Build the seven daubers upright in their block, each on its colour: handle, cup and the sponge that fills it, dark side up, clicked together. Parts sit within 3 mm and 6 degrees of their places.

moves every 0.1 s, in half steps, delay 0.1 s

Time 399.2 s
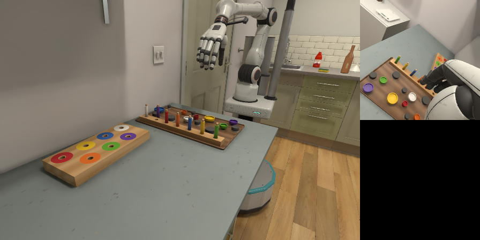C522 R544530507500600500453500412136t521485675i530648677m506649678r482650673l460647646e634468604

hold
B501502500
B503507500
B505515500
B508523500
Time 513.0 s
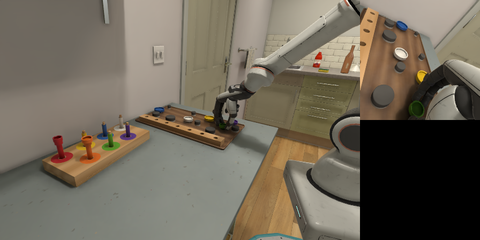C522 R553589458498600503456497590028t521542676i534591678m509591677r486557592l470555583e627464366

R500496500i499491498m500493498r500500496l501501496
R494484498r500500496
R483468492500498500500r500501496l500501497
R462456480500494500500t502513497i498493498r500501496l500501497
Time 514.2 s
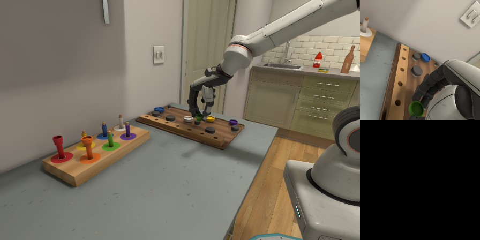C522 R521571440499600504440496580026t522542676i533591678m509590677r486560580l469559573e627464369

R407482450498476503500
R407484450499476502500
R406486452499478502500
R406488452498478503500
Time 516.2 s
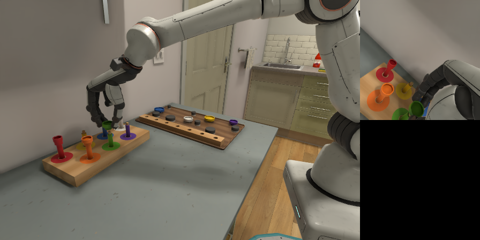C522 R444564399497600501407497536026t522542676i533591678m509590677r485561579l469559573e579476377

R503510510
R501514508
R500514503
R503514500t500513496i500493498m499493497
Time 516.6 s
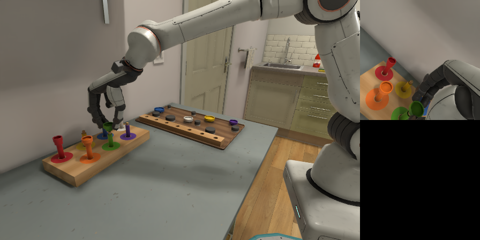C522 R444566400497600501407497536026t522542676i533591678m509590677r485561579l469559573e578477377

R503514500
R502508501
R502502501
hold
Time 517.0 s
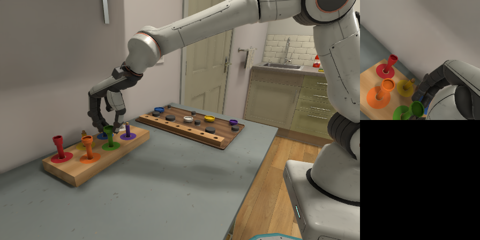C522 R444569400497600501407497536026t521542676i534590678m508590677r485561579l469559573e577477377

hold
R503498500t501507499i499497500m500497499
R503496500t501500500i500500501m500499500
Rt500499500i500501500m500501500
Rt500499500i500502500m500502500
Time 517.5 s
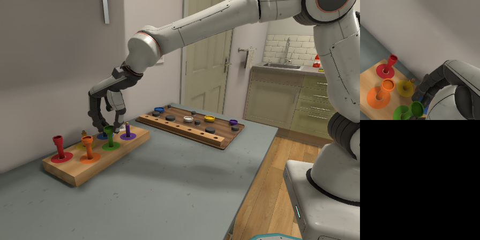C522 R444568400497600501407497536028t521541676i534591679m508590678r485561579l469559573e577477377

R500498500t500498499i500502499m500503499
Rt500498500i500503500m500503500
Rt500492500i500508500m500508500r500498505l501498503
R503494502m500508501l501497505
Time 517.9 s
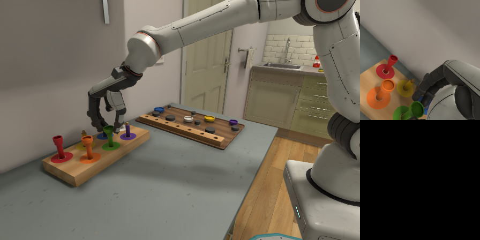C522 R444569400497600501407497536033t521539676i534594678m508594677r485561579l469559573e577477377

R506480505i499506500r500497510l501497508
R517466511r500499506
R546460526502502501500r500500505l500500504
R575468541500504500500r500500503l501500502
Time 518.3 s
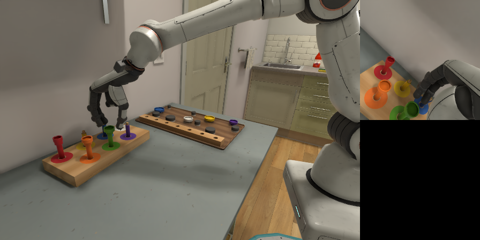C522 R447564402497600501407496536047t521532676i534601678m508601678r486558589l469556581e579476377

R592478551500506500500r500500503l501500503
R596490552498506499500r500500503
R599500555498506499500t501500501m501500500r500499502
R598504556501508498500
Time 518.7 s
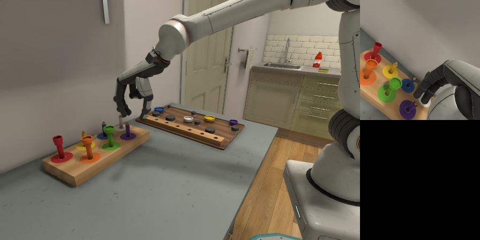C522 R466560412496600501409496540047t521532676i533601678m508601678r486558593l470556584e595469378

R599508555500508497500r500499501l500500501
R599508555500508497500
R599510555500508497500
R599512555500508497500
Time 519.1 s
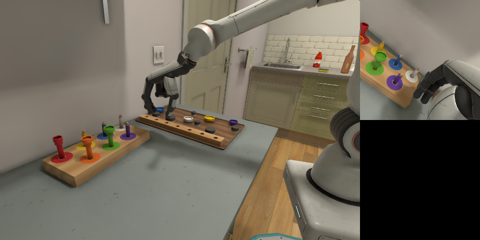C522 R487562425496600501411495546047t522532677i533601678m509601678r486557594l469556585e610465376

R599514555501508498500
R599516555501510498500
R597516555501510496500
R597518555501510496500
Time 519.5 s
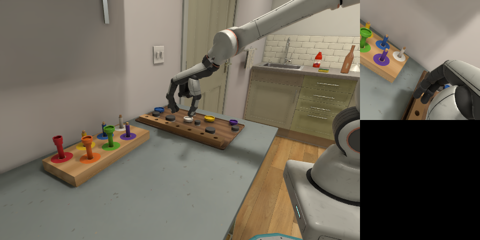C522 R508565436495600501414495552047t522532677i533601678m509601678r486557594l469556585e621464372

R598520556500508497500
R597520555501508498500
R598522556501508498500
R597522555500508497500
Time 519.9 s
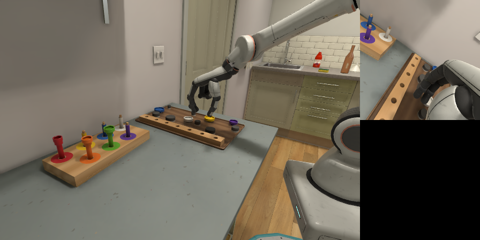C522 R528570448495600502418495557047t522532677i533601678m509601678r486557594l469556585e627464367

R597526555501508496500
R595526554502508497500
R596530552501506498500
R590530550500506497500
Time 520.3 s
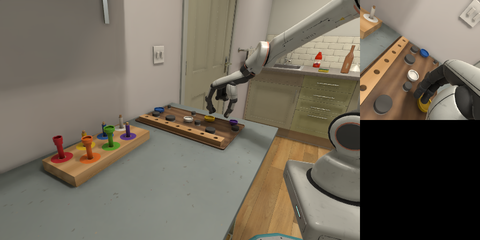C522 R549575460496600502421495561047t522532677i533601678m509601678r486557594l469556585e627464364

R578530546
R565526538
R544522524501502498500
R527514514
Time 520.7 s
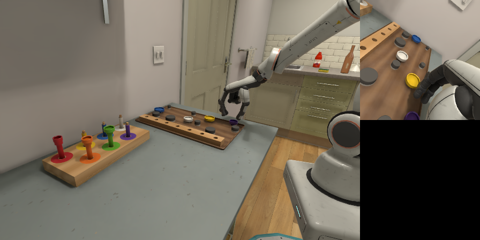C522 R565581469496600502422496563047t522532677i533601678m509601678r486557594l469556585e624464368

R514508505
hold
hold
hold
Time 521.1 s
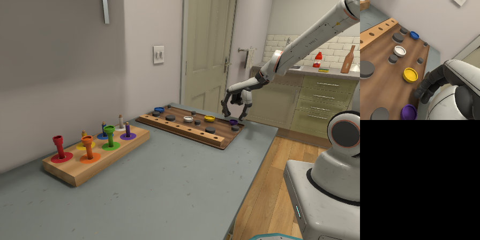C522 R567582471496600502423496563047t522532677i533601678m509601678r486557594l469556585e624464369

R499506494
R499516492500502497500
R499522492
R500520497
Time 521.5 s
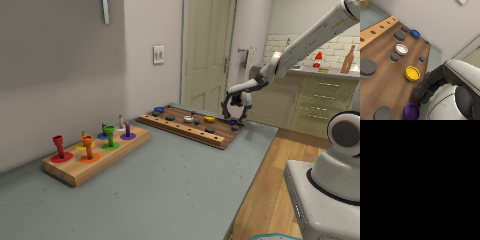C522 R567585469498600502423497564047t522532677i533601678m509601678r486557594l469556585e624464369

R501516498
R501512498
R500506500
hold
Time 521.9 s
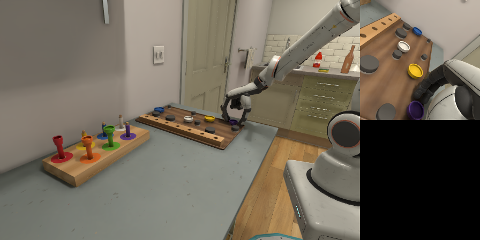C522 R567588469498600502423497564047t522532677i533601678m509601678r486557594l469556585e623464371

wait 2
R501500498t500506500i500494500m500494500
R501502498t500512500i500489500m500489500
R500502500t500512500i500488500m500488500
Rt500503499i500499499m500499499l501500499
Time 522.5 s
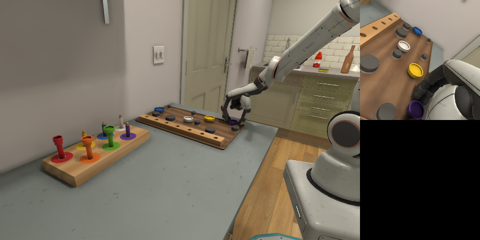C522 R567588469498600502423497564037t522537677i534596678m509595678r486557594l469556585e623464372

Rt500508497i499499498m499499498r500501497l501500497
Rt501514495i499497498m499497497r500500496l501501496
Rt501514496i499494499m499495498r500500496
R498498499i499493499m500493498r500500496l501501496
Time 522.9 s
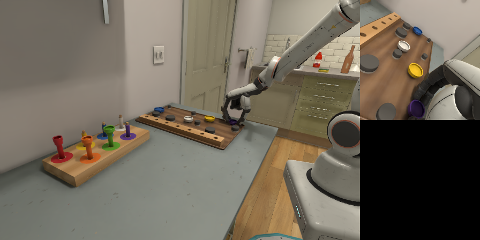C522 R567589469498600502423497564033t522541676i533595677m509594677r486557591l470556582e623464372

R491486495i499492498r500500496
R480472490502498501500r500501496l501501497
R456464478r500501496l500501497
R431462469500498500500
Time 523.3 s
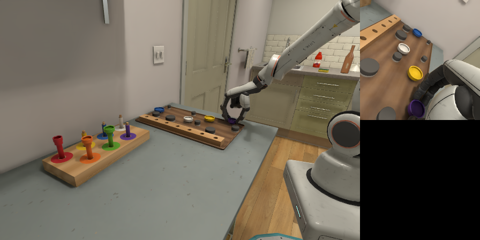C522 R565586468497600502423496564032t522541676i533594678m509594677r486557587l470557578e623464370

R415462462498496499500r500501496l500501497
R408466459500494500500
R406470457499494502500r499501497l500501497
R405472456r499501498
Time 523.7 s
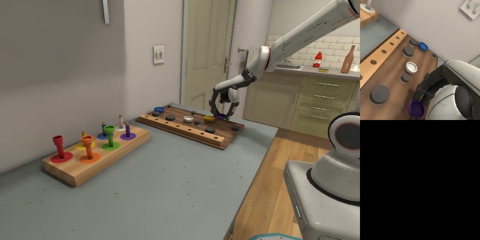C522 R548578461498600503421497562032t522541676i533594678m509594677r486558582l470559575e626464366

R405474456499496502500
R403476455500494503500r500502498
R403478455500492503500
R405480456498494503500
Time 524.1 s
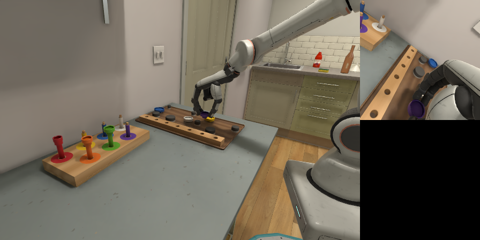C522 R527573451498600503419497559032t522541676i533594678m509594677r486559580l469559573e625464369

R405480456498494503500
R405482456499494502500
R403484455499494502500
R403486455498494503500
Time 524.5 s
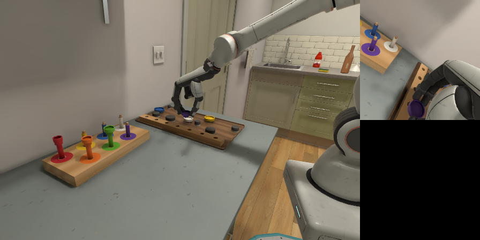C522 R507568442499600502416497555032t522541676i533594678m509594677r486560579l469559572e618464374

R403486455498492503500
R406486457500494503500
R405488456500494503500
R405490456499494502500
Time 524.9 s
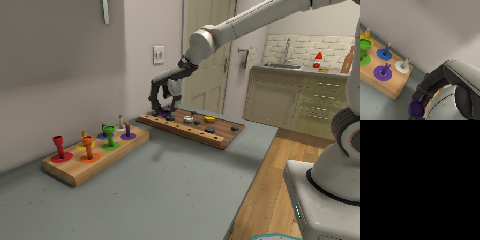C522 R486565432498600502414497551032t522541676i533594678m509594677r486560579l469559572e606466378

R406490457
R412492460499496504500
R423494465499496504500
R440498473
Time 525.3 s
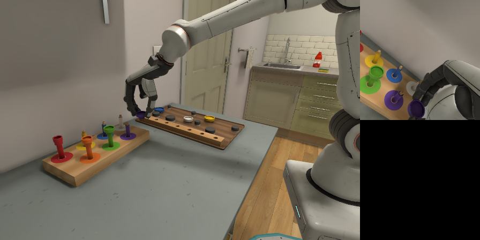C522 R465564422498600502412498548032t522541676i533594678m509594677r486560579l469559572e592470380

R461500482
R476502489500498503500
R490502497
hold
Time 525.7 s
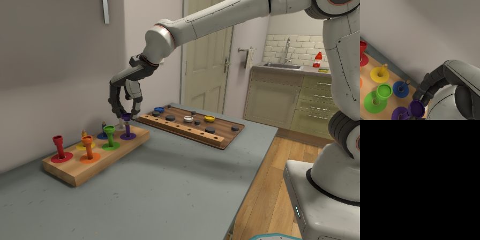C522 R455564417498600502412497547032t522541676i533594678m509594677r486560579l469559572e585473380

hold
R504498501t500512497
hold
hold
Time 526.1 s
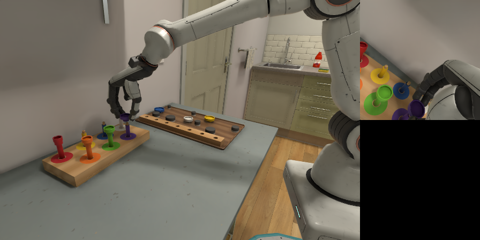C522 R454564417497600502411497546032t522541676i533594678m509594677r486560579l469559572e584474380

hold
R504496501
hold
hold
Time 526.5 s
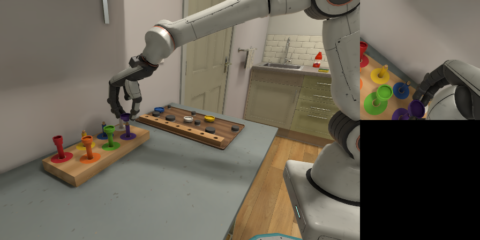C522 R455564417497600502411496546032t521540676i533594677m509594677r486560579l469559572e585473380

hold
R502504504
R504508505
R504512505
R503512502
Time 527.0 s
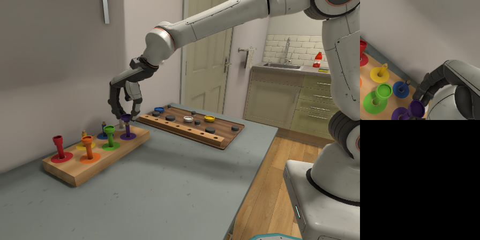C522 R455565418497600502411496546032t521540676i533594677m509594677r486560579l469559572e585474381

R503516500
R503516500
R503510500
hold
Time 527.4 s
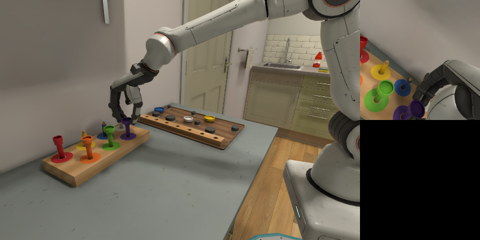C522 R455569418497600502411496546032t521540676i533594677m509594677r486560579l469559572e584474381

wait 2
R502500501t500506499i500497499m500497499
R502498501t501500500i500499500m500499500
Rt500499500i500501500m500501500
Rt500499500i500502500m500502500
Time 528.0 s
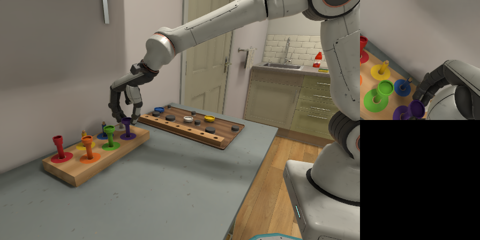C522 R455568418497600502411496546033t521539676i534594677m509594677r486560579l469559572e584474381

R502498501t500499500i500503500m500503500
Rt500498500i500503500m500503500
R500498500t500492500i500507500m500507500r500500504l501498503
R502496501m500507500r500498505l501496505
